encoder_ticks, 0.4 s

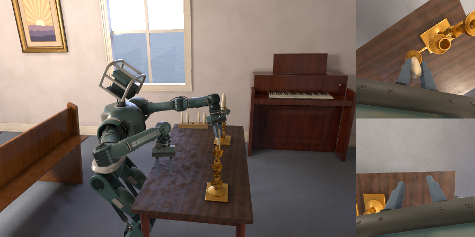R joints 114 76 -98 121 -92 110 121, 367 -390 232, 5 -30 -95, -98 -19 1, 47. L joints 99 -5 -71 37 -98 93 -2, 613 -37 281, 18 -19 -97, -71 -71 0, 20. Torso joints 301. Base. Camera 661 -1538 930, -18 92 -34, 98 18 -3
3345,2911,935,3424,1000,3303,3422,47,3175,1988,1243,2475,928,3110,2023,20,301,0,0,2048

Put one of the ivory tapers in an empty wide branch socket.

3345,2911,935,3424,1000,3303,3422,47,3176,1981,1242,2461,929,3113,2017,35,301,0,0,2048
